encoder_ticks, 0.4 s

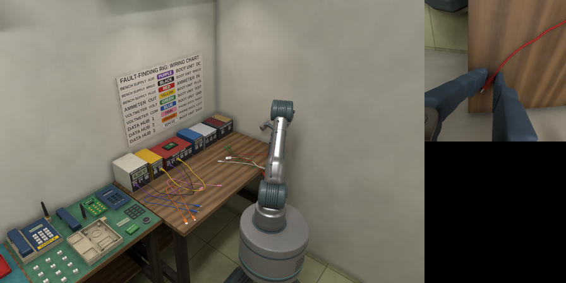R joints 64 33 97 14 44 26, 326 -522 12, 20 -3 -98, 96 -17 20, 17. Torso joints 23. Base. Camera -455 1008 1087, 56 -66 -51, -77 -64 -1
2781,2426,3149,2206,2551,2345,17,23,0,0,2048

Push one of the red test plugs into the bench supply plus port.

2826,2405,3215,2393,2486,2148,12,23,0,0,2048
